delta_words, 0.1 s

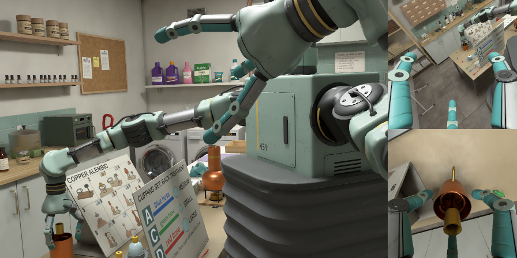R -443 478 1161, 0 100 0, -94 0 -34, 86, tips 0 -51 147, 44 25 147, -44 25 147. L 19 0 520, -66 40 63, 64 -14 76, 142, tips 0 82 147, 71 -41 147, -71 -41 147. Base. Camera 569, -1 13 99, 100 4 0

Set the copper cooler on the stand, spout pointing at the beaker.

R right 0 close 2t500502500i499499500m501499500 L right 0 B500500500
